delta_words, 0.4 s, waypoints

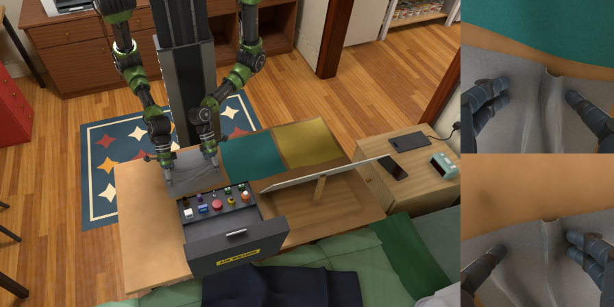R -299 1181 859, 0 100 1, -15 -1 99, 71, tips 0 -45 146, 12 42 147, -12 43 147. L -125 1181 916, 0 100 1, 42 1 -91, 65, tips 0 42 146, 12 -40 147, -12 -40 147. Base. Camera 1198, -3 77 63, 100 4 0

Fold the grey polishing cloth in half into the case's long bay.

R down 1 away 1 tipaway 0 close 31t500516498i500485499m500486499 L down 1 open 27t500513499i500487499m500487499 B500500500
